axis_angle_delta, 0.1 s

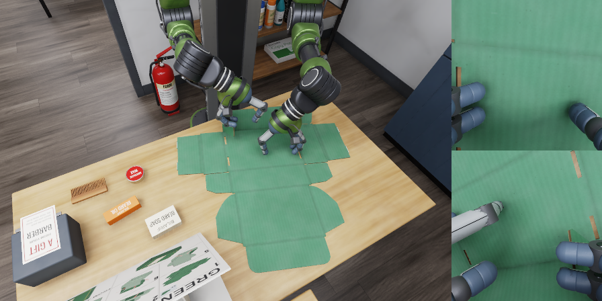R 506 -54 936, 14 30 -94, -28 -90 -33, 44, tips 0 -31 129, 12 30 131, -12 30 131. L 562 49 859, 12 2 -99, -3 -100 -2, 71, tips 0 45 143, 12 -43 145, -12 -43 145. Base. Camera 991 -194 1517, -56 10 -82, 15 99 1

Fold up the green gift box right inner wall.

right position: 1.5 -6.0 0.4; rotation: -0.93 -0.11 0.36 5.5; thumb: 0.0 0.0 0.0; index: 0.0 0.0 0.0; middle: 0.0 0.0 0.0
left position: -0.5 0.1 -2.0; rotation: -0.77 0.63 -0.10 0.8; gripper: 6.8; thumb: 0.0 -0.1 0.2; index: 0.0 0.0 0.0; middle: 0.0 0.5 0.3
base: 0.0 0.0 0.0
